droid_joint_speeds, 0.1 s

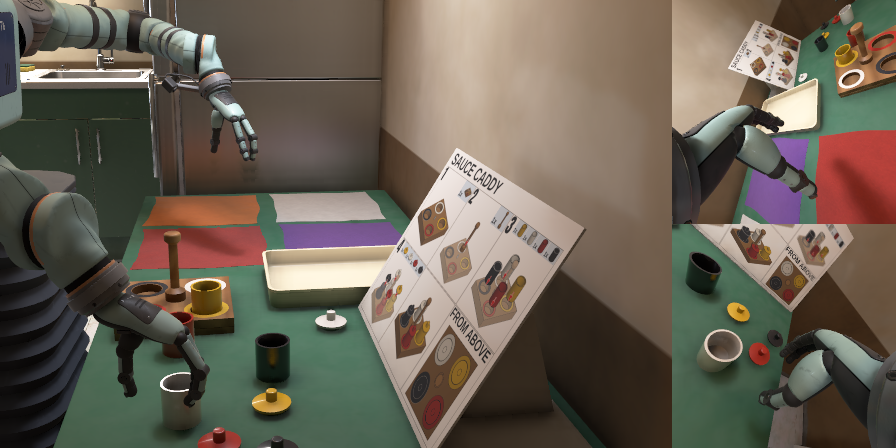R joints 31 97 -67 103 45 -25 76, 403 -513 84, 0 0 -100, 98 -19 0, 54, tips 13 6 104, 18 73 105, 3 73 105. L joints 59 73 -61 122 85 -57 36, 439 172 202, 0 0 -100, -70 72 0, 81, tips 13 10 103, 18 -89 104, 3 -89 105. Torso joints 309. Base. Camera 531 -1219 483, 8 95 -29, 100 -8 1

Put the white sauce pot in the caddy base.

[0.00, -0.04, 0.10, 0.22, -0.09, -0.29, 0.24, 0.32, 0.000, 0.000, 0.000, 0.000, 0.000, 0.000, 0.000, 0.000, 0.000, 0.00, 0.00, 0.00, 0.00, 0.00, 0.00, 0.00, 0.00, 0.000, 0.000, 0.000, 0.000, 0.000, 0.000, 0.000, 0.000, 0.000, 0.000, 0.000, 0.000, 0.00]
